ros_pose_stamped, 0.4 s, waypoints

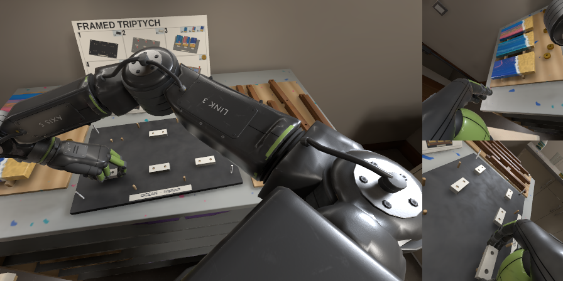R 459 -20 44, 0 0 -100, -49 -87 0, 51, tips 15 12 125, 24 77 126, 7 78 125, -10 43 56, -22 41 51. L 438 274 215, 1 0 -100, -100 0 -1, 96, tips 15 12 123, 21 -106 124, 4 -106 125, -13 -107 122, -28 -104 102. Base. Head -41 50. Camera 81 -48 492, 48 -43 -77, -66 -75 0
right_pose: {position: {x: 0.4594, y: -0.0196, z: 0.0439}, orientation: {x: 0.967, y: -0.255, z: 0.002, w: 0.001}}
right_gripper: {position: 0.0509}
right_thumb: {thumb_x: 0.0148, thumb_y: 0.0118, thumb_z: 0.1246}
right_index: {index_x: 0.0236, index_y: 0.0774, index_z: 0.1256}
right_middle: {middle_x: 0.0065, middle_y: 0.0780, middle_z: 0.1252}
right_ring: {ring_x: -0.0099, ring_y: 0.0429, ring_z: 0.0559}
right_little: {little_x: -0.0216, little_y: 0.0414, little_z: 0.0512}
left_pose: {position: {x: 0.4381, y: 0.2744, z: 0.2147}, orientation: {x: -0.707, y: 0.707, z: -0.004, w: 0.002}}
left_gripper: {position: 0.0960}
left_thumb: {thumb_x: 0.0151, thumb_y: 0.0120, thumb_z: 0.1231}
left_index: {index_x: 0.0211, index_y: -0.1057, index_z: 0.1242}
left_middle: {middle_x: 0.0040, middle_y: -0.1062, middle_z: 0.1253}
left_ring: {ring_x: -0.0125, ring_y: -0.1069, ring_z: 0.1215}
left_little: {little_x: -0.0281, little_y: -0.1044, little_z: 0.1022}
base: {forward: 0.0000, left: 0.0000, turn_left: 0.000}
head: {pan: -0.723, tilt: 0.872}

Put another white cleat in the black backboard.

right_pose: {position: {x: 0.4594, y: -0.0252, z: 0.0382}, orientation: {x: 0.964, y: -0.266, z: 0.010, w: 0.001}}
right_gripper: {position: 0.0366}
right_thumb: {thumb_x: 0.0160, thumb_y: 0.0306, thumb_z: 0.1225}
right_index: {index_x: 0.0226, index_y: 0.0669, index_z: 0.1243}
right_middle: {middle_x: 0.0063, middle_y: 0.0694, middle_z: 0.1232}
right_ring: {ring_x: -0.0101, ring_y: 0.0432, ring_z: 0.0557}
right_little: {little_x: -0.0208, little_y: 0.0405, little_z: 0.0519}
left_pose: {position: {x: 0.4382, y: 0.2745, z: 0.2146}, orientation: {x: -0.707, y: 0.708, z: 0.000, w: -0.001}}
base: {forward: 0.0000, left: 0.0001, turn_left: 0.000}
head: {pan: -0.721, tilt: 0.872}
